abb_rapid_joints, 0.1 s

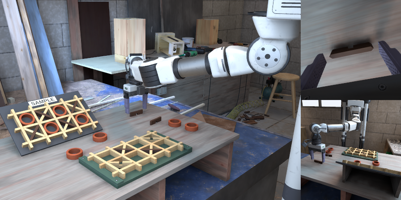R joints -7 74 84 60 107 87 -34, 835 -256 32, 0 0 -100, -32 -95 0, 91. Torso joints 658. Base. Camera 91 888 515, 48 -82 -31, -86 -51 1
MoveAbsJ [-7.3,74.2,84.3,60.2,106.6,86.8,-34.1], vmax, fine, tool0;
g_MoveTo 90.9;
Set_torso [658.2];
Set_base [0.0,0.0,0.0];

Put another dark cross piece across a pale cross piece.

MoveAbsJ [-7.1,73.6,84.6,59.7,106.9,86.1,-33.9], vmax, fine, tool0;
